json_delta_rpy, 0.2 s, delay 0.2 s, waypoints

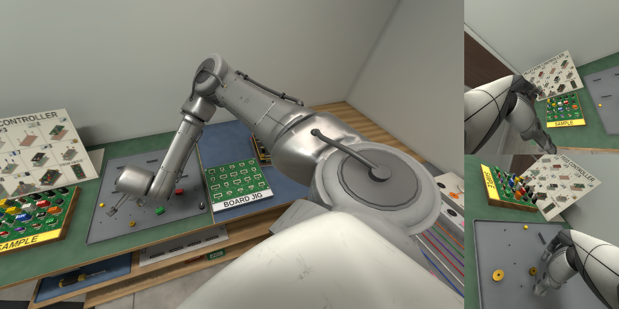R 573 42 47, 0 0 -100, 96 28 0, 14, tips 16 29 122, 18 72 123, 7 47 80, -11 44 71. L 579 347 417, 0 0 -100, -100 0 0, 104, tips 9 10 133, 25 -112 135, 6 -113 135, -11 -113 131. Base. Head -39 48. Camera 117 -47 638, 51 -42 -75, -63 -77 0

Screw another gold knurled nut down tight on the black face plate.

{"right": {"position": {"x": 1.4, "y": -0.5, "z": -36.9}, "thumb": {"thumb_x": -0.1, "thumb_y": 0.2, "thumb_z": 0.0}, "index": {"index_x": 0.8, "index_y": 0.4, "index_z": 0.0}, "middle": {"middle_x": 0.0, "middle_y": 0.1, "middle_z": -0.6}, "ring": {"ring_x": 0.0, "ring_y": 0.0, "ring_z": 0.1}}, "left": {"position": {"x": 0.4, "y": -0.3, "z": -0.1}, "rotation": {"roll": 0.1, "pitch": 0.0, "yaw": 0.0}}, "base": {"forward": 0.1, "left": 0.1, "turn_left": 0.0}, "head": {"pan": 0.1, "tilt": 0.0}}
